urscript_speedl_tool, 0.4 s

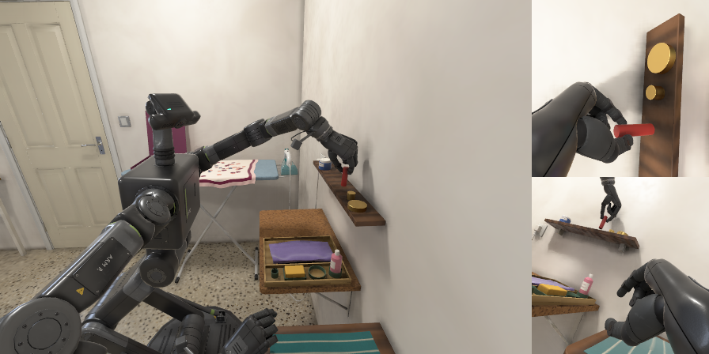R -7 565 424, 57 49 66, 49 -85 21, 21, tips 15 22 124, 15 72 125, 6 43 74, -10 40 66, -21 39 60. L 255 267 730, 35 87 36, -72 0 69, 5, tips 15 -32 124, 16 -59 126, 7 -43 69, -9 -40 61, -20 -40 55. Base. Camera 643, -1 36 93, 100 2 0

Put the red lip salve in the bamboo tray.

speedl(in_tool([0.000, 0.000, 0.000, 0.00, 0.00, 0.00]), a=5) # right
rq_move(200) # right
set_thumb([0.000, 0.000, 0.000]) # right
set_index([0.000, 0.000, 0.000]) # right
set_middle([0.000, 0.000, 0.000]) # right
set_ring([0.000, 0.000, 0.000]) # right
set_little([0.000, 0.000, 0.000]) # right
speedl(in_tool([-0.002, 0.009, -0.018, 0.00, 0.00, 0.00]), a=5) # left
rq_move(255) # left
set_thumb([0.000, 0.000, 0.000]) # left
set_index([0.000, 0.000, 0.000]) # left
set_middle([0.000, 0.000, -0.008]) # left
set_ring([0.000, 0.000, -0.008]) # left
set_little([-0.001, -0.001, -0.006]) # left
set_base([0.000, 0.000, 0.000])
